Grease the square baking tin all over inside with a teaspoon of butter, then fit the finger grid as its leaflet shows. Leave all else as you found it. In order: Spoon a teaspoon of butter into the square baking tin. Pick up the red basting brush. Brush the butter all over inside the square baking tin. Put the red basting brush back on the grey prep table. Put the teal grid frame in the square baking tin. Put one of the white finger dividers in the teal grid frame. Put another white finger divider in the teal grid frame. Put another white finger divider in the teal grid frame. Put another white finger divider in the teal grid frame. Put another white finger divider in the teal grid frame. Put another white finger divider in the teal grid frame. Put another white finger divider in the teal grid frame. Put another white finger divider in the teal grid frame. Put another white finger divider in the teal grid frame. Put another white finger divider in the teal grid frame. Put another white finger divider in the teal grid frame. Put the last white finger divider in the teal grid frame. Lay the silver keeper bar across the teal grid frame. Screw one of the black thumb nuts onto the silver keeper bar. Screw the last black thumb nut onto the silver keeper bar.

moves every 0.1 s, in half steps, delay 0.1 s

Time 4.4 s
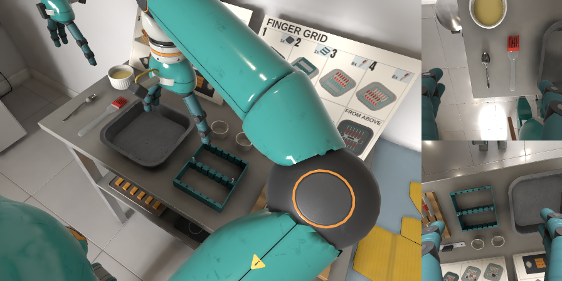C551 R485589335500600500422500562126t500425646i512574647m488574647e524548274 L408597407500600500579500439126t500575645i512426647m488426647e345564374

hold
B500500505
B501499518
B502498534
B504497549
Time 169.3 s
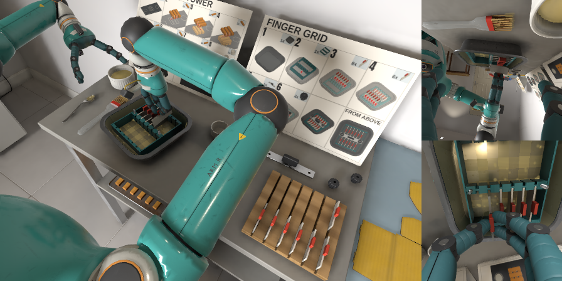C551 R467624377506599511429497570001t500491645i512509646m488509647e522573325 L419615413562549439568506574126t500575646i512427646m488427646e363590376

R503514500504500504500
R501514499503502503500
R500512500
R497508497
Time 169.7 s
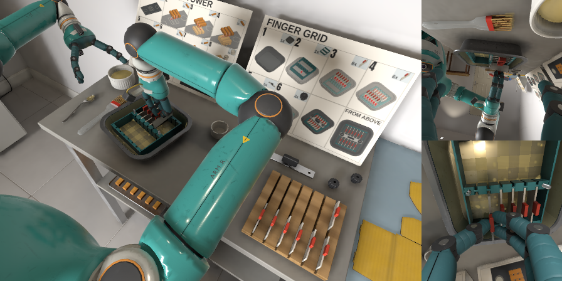C551 R468626377504599513429493570001t500491645i512509646m488509647e524575324 L419615413562549439568506574126t500575646i512427646m488427646e363590376

R496504496
R499504499496498504500
R503504503490500510500
R506506506489500511500
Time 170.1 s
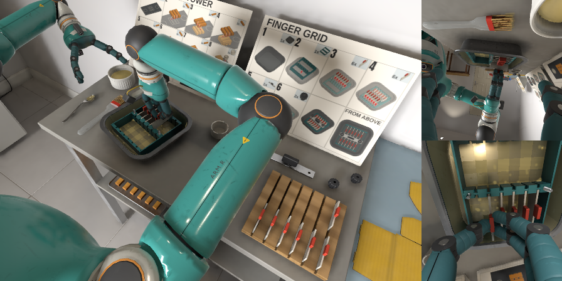C551 R467628377500600509429494571001t500491645i512509647m488509647e525576324 L419615413562549439568506574126t500575646i512427646m488427646e363590376

R506508508489500511500
R503512506
R501512501
R501510501
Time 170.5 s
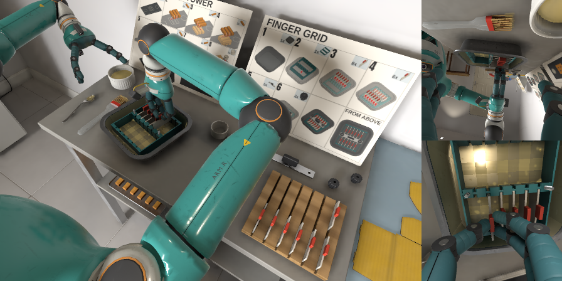C551 R468630378495600504430494571001t500491645i512509647m488509647e525579325 L419615413562549439568506574126t500575646i512427646m488427646e363590376

R501506501
hold
R500502500
hold
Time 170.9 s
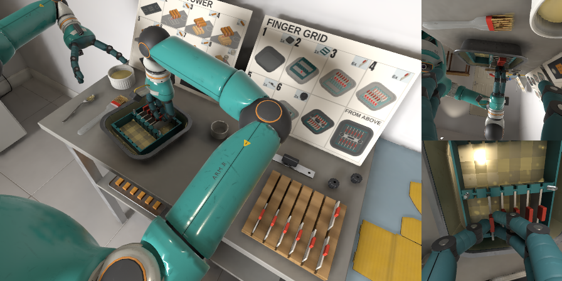C551 R468631378495600504430494571001t500491645i512509647m488509647e525579325 L419615413562549439568506574126t500575646i512427646m488427646e363590376

hold
R500498500t500507497i500493497m500493497
Rt500502499i500498499m500498499
R500496500t500499500i500501500m500501500
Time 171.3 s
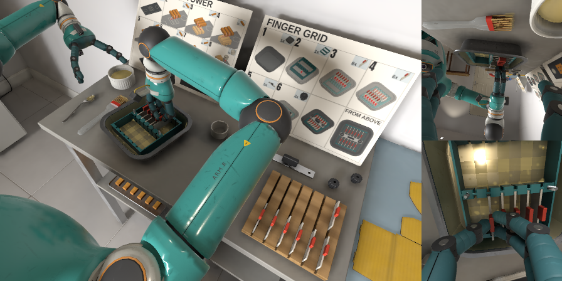C551 R468631378495600504430494571001t500491645i512509647m488509647e525579325 L419615413562549439568506574126t500575646i512427646m488427646e363590376

Rt500498500i500502500m500502500
R500496500t500497500i500504500m500503500
R500494500t500496500i500504500m500504500
R501478499i500504500m500504500
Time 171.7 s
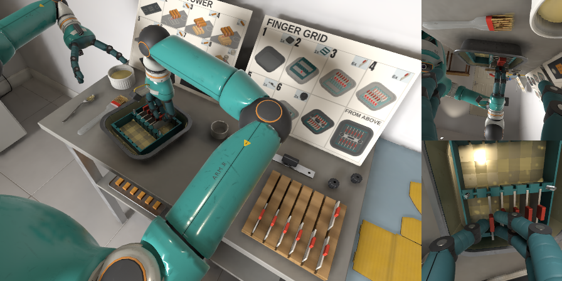C551 R468630378495600504430494571007t500488645i512512647m488512647e525579325 L419615413562549439568506574126t500575646i512427646m488427646e363590376

R507464496i500502500m500502500
R533466479500498500500
R564480459499496499500e551484449
R592492442499494499500
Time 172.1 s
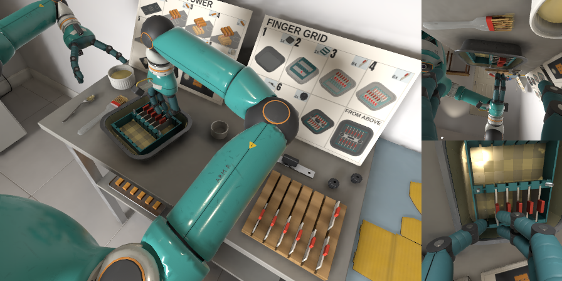C551 R473624374495600504429494570012t500485645i512514647m488514647e527577322 L419615413562549439568506574126t500575646i512427646m488427646e363590376

R606500434499492499500
R612504428499492499500
R612504428499494499500
R612502428497494497500e554500393
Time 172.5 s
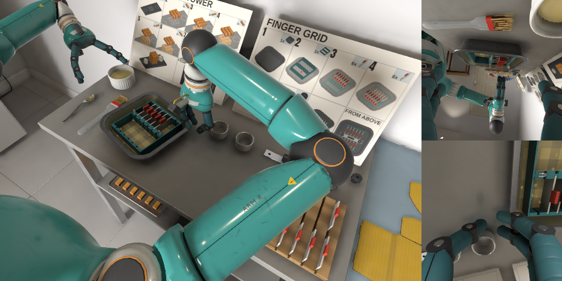C551 R499624358496600504425495566012t500485645i512514647m488514647e547577297 L419615413562549439568506574126t500575646i512427646m488427646e362590376

R612502428497492497500e542498390
R610504429499492499500e533498388
R613504429499494499500e523500390
R613502429497494497500e513498394
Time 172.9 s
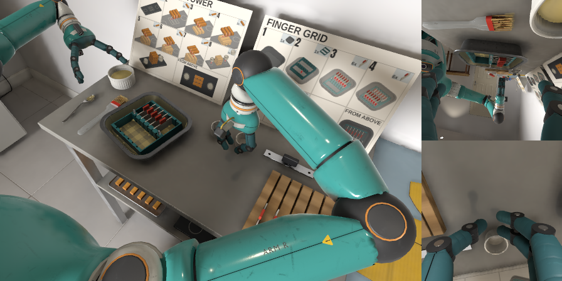C551 R521624344497600503422496562012t500485645i512514647m488514647e554577279 L419615413562549439568506574126t500575646i512427646m488427646e362590376

R610504429497492497500e504496400
R610504429497492497500
R613502429497494497500
R613502429500494497500
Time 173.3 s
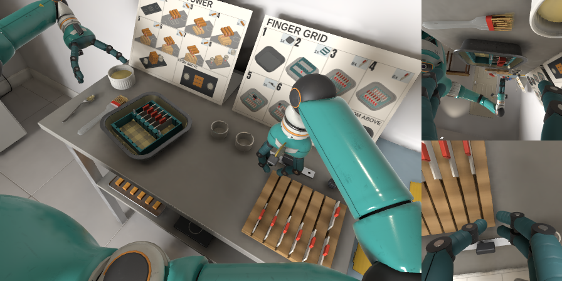C551 R546625328498600501419498558012t500485645i512514647m488514647e555576256 L419615413562549439568506574126t500575646i512427646m488427646e362590376

R610504429500492497500e486498432
R605504432499492496500
R598502439499494496500
R575502453499496499500
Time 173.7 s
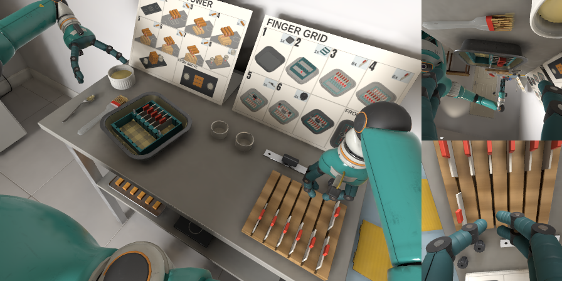C551 R572626311500600500415500553012t500485645i512514647m488514647e551575239 L419615413562549439568506574126t500575646i512427646m488427646e362590376

R547502470
R523502486499498499500
hold
hold
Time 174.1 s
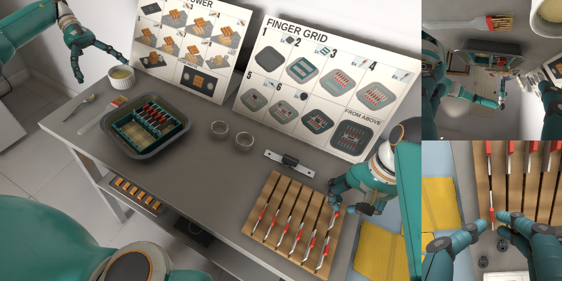C551 R578626306500600500415500552012t500485645i512514647m488514647e551574238 L419615413562549439568506574126t500575646i512427646m488427646e362590376

hold
hold
R500514503
R500530503
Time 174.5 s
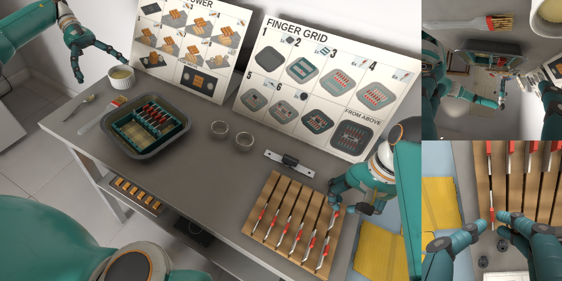C551 R578627307500600500415500552012t500485645i512514647m488514647e551575238 L419615413562549439568506574126t500575646i512427646m488427646e362590376

R500534500
R500530500t500504500i500496500m500495500
R500518500t500505500i500495500
R500506500i500495500m500494500
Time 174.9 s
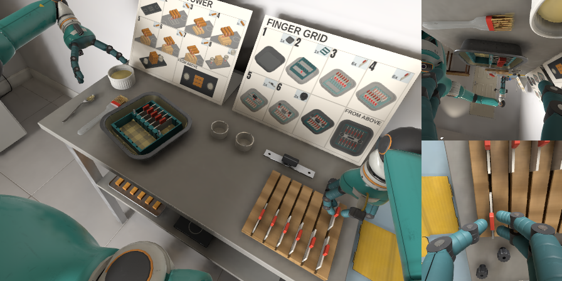C551 R578633307500600500415500552007t500488645i512512647m488512647e551575238 L419615413562549439568506574126t500575646i512427646m488427646e362590376

Rt500505500i500495500m500494500
Rt500501500i500494500m500494500
Rt500503499i500498499m500497499
R500500500t500507496i500495497m500495497
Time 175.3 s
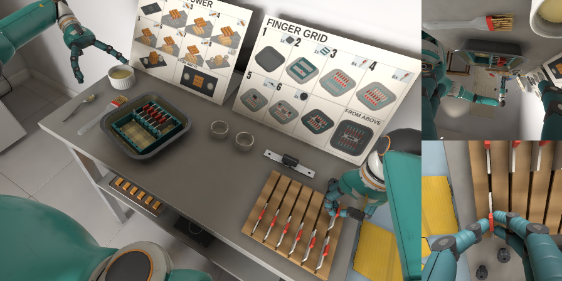C551 R578633307500600500415500552003t500489646i512509648m488508648e551574238 L419615413562549439568506574126t500575646i512427646m488427646e362590376

Rt500512494i500494496m500493496
Ri500493496m500493496
R500496500t500511495i500492497m500492496
R500480500
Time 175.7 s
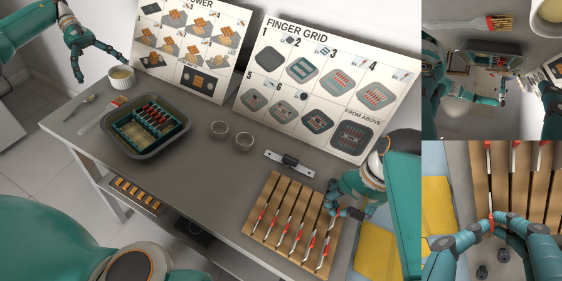C551 R578633307500600500415500552001t500490645i512509646m488508647e551575238 L419615413562549439568506574126t500575646i512427646m488427646e362590376

R496462501
R476454513
R455456528
R428460544
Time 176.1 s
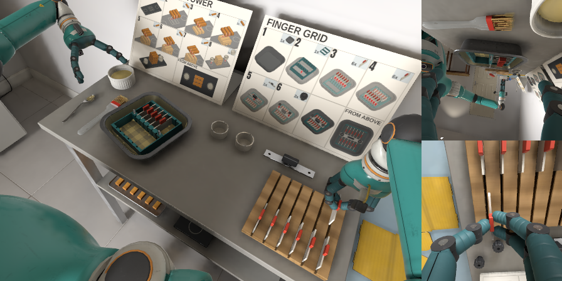C551 R575625309500600500415500552001t500490645i512508646m488508646e551574238 L419615413562549439568506573126t500575646i512427646m488427646e362590376

R407464557
R397472564500502500500
R394480564503504500500
R392490565503506500500
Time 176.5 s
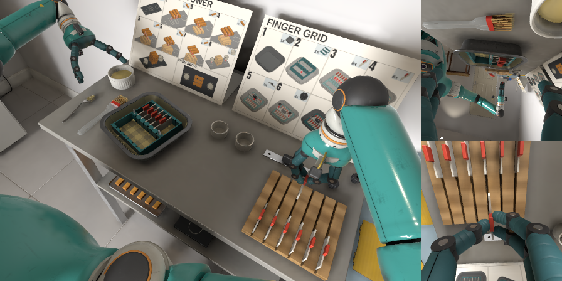C551 R554618321501600500415501553001t500490645i512508646m488508646e553575247 L419615413562549439568506573126t500575646i512427646m488427646e363590376

R392498565503508500500
R394502566503508500500e504502583
R394500566506508500500
R391500566506508500500
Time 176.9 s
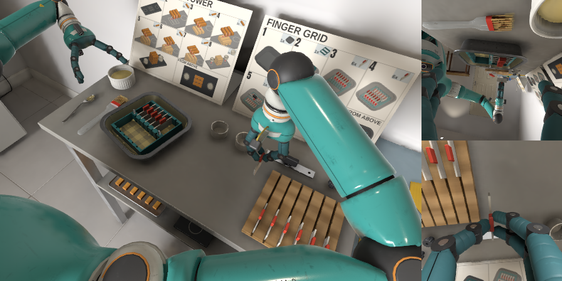C551 R531617336502600503418500557001t500490645i512508646m488508646e555576264 L419615413562549439568506573126t500575646i512427646m488427646e362590376

R392502565504508501500
R394502566504508499500
R394500566504508499500e462492606
R392500565506508500500e453490600
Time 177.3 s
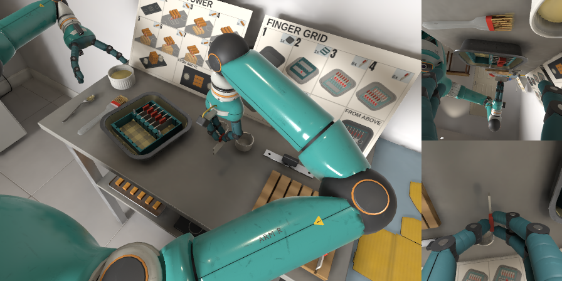C551 R507618351503600506422499562001t500490645i512508646m488508646e551576287 L419615413562549439568506573126t500575646i512427646m488427646e362590376

R392502565506508500500e441490602
R392502565506508500500
R397502564506508500500
R411508555504508499500
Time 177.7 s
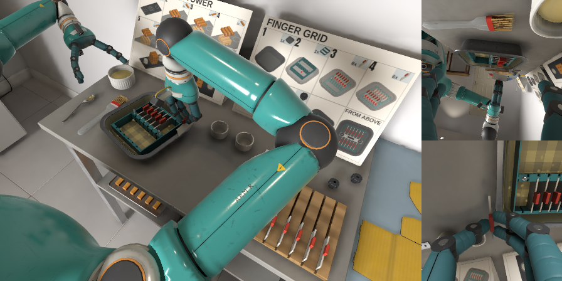C551 R484618366505599509426497567001t500490645i512508646m488508646e538574310 L419615413562549439568506573126t500575646i512427646m488427646e362590376

R431514544
R460524525503502500500
R486530508
R499522501
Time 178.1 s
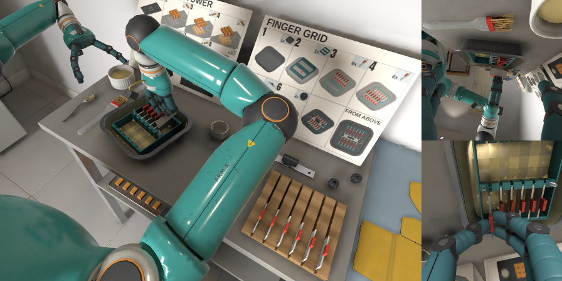C551 R471622374506599511428497570001t500490645i512508646m488508646e526575322 L419615413562549439568506573126t500575646i512427646m488427646e362590376

hold
hold
hold
R501508499500502503500
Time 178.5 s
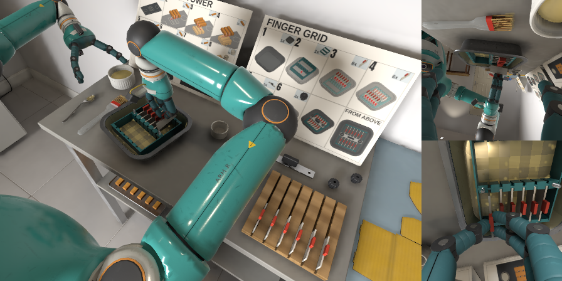C551 R471624374506599511428496569001t500490645i512508646m488508646e527576323 L419615413562549439568506573126t500575646i512427646m488427646e362590376

R500514500501502504500
R500514500
R500512500e501500499
R499508499e497494500
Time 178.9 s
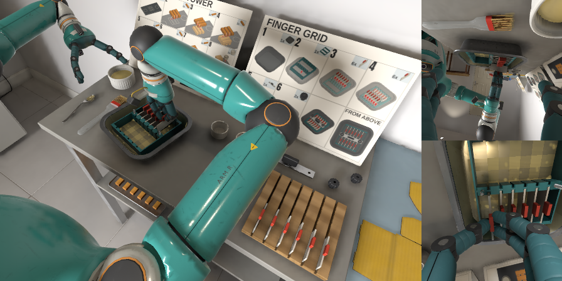C551 R471626373504599512429495570001t500490645i512508646m488508646e528578322 L419615413562549439568506574126t500575646i512427646m488427646e362590376

R497502497e500500500
R499502499496500504500e504506499
R503506503492500508500e504506499
R506506506489500511500
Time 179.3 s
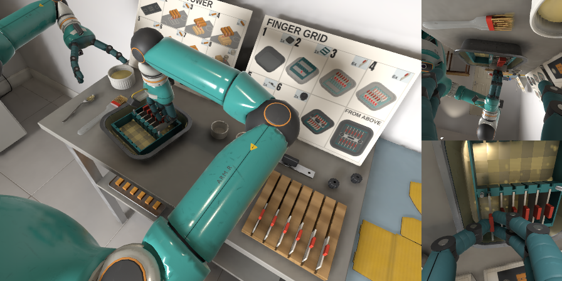C551 R471628373502600510429495570001t500490645i512509646m488508646e528578322 L419615413562549439568506574126t500575646i512427646m488427646e362590376

R507508507489500511500
R504512504493500507500
R503512503
R501510501
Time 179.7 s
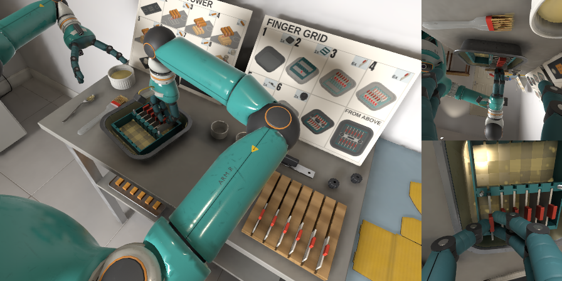C551 R472630374495600503429495570001t500490645i512509646m488508646e529580322 L419615413562549439568506574126t500575646i512427646m488427646e362590376

R500508500
hold
hold
hold
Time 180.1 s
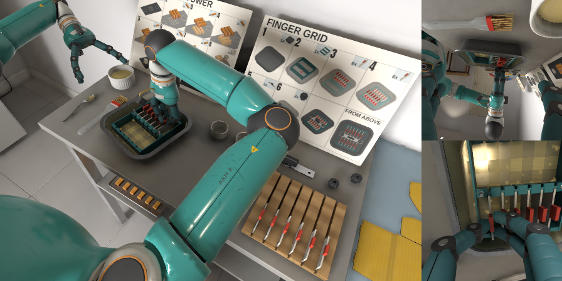C551 R472631374496600503429495570001t500490645i512508646m488508646e529581322 L419615413562549439568506574126t500575646i512427646m488427646e362590376

R500498500t500505498i500496498m500496498
Rt500499500i500499500m500499500
R500496500t500498500i500502500m500501500
Rt500497500i500503500m500503500
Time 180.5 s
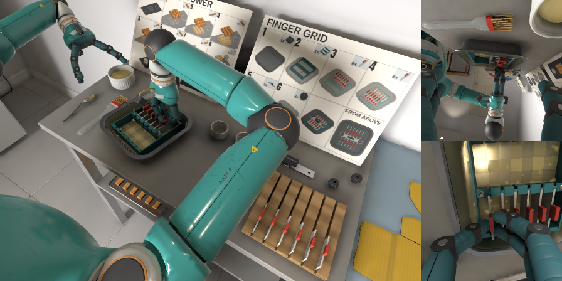C551 R472631374496600503429495570003t500489645i512509647m488509647e529581322 L419615413562549439568506574126t500575646i512427646m488427646e362590376

R500498500t500497500i500504500m500504500
R500494500t500497500i500504500m500504500
R500480500i500504500m500504500
R504466496i500502500m500502500
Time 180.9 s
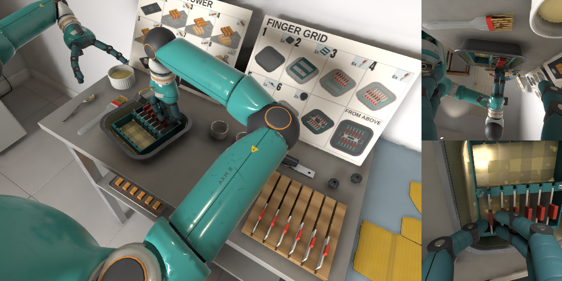C551 R472629374496600503429495571010t500486645i512513647m488513647e529580322 L419615413562549439568506574126t500575646i512427646m488427646e362590376

R521468476499498499500
R541476453499496499500
R562490429499494499500
R578500414499492499500
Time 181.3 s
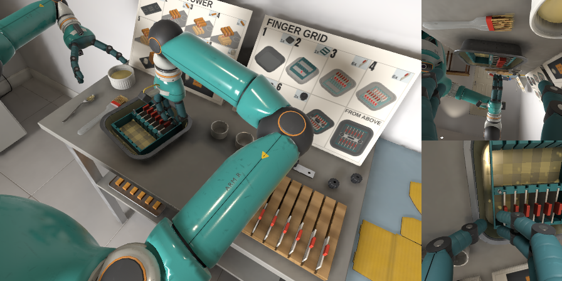C551 R478623367496600503428495569012t500485645i512514647m488514647e533578318 L419615413562549439568506574126t500575646i512427646m488427646e362590376

R583504408499490499500e569496400
R583504408499490499500e561492391
R582504407497490497500
R582504407497490497500
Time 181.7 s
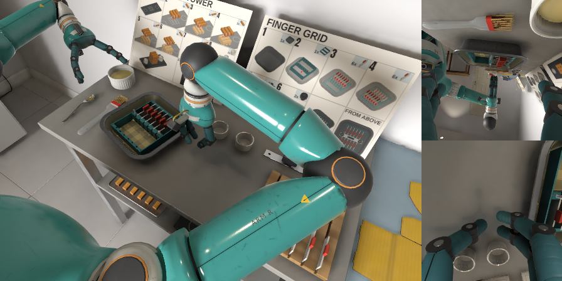C551 R496624347497600502423496564012t500485645i512514647m488514647e548577296 L419615413562549439568506574126t500575646i512427646m488427646e362590376

R583506408497492497500
R582504410499492499500
R581502408499490499500
R581502408497490497500
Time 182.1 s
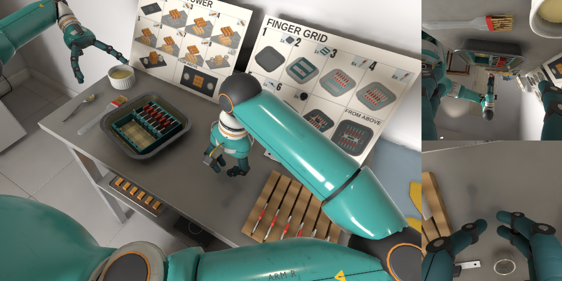C551 R514625326498600502419498558012t500485645i512514647m488514647e555576267 L419615413562549439568506574126t500575646i512427646m488427646e363590376

R578504414497492497500
R571504424499494499500e472496387
R552502442499494499500
R534502463
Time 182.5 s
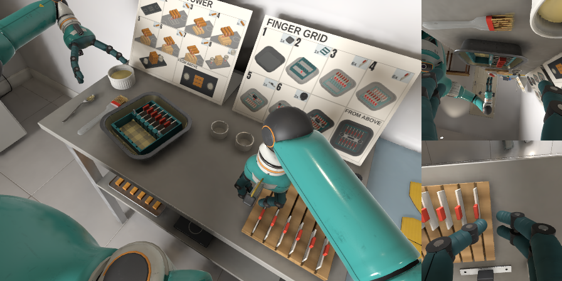C551 R530625308499600501416499554012t500485645i512514647m488514647e551574238 L419615413562549439568506574126t500575646i512427646m488427646e362590376

R516502482499498499500
R504500496
hold
hold
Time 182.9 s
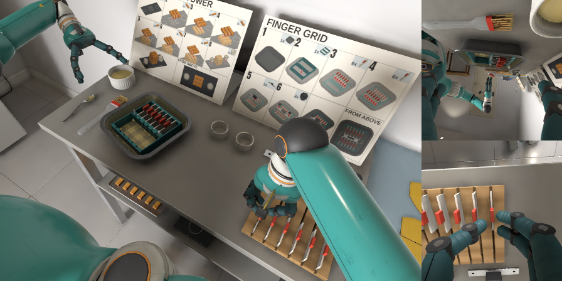C551 R533626305500600500415500552012t500485645i512514647m488514647e548574232 L419615413562549439568506574126t500575646i512427646m488427646e362590376

R499516501
R499530501
R499532501500502500500
R499528501t500504500i500496500m500496500
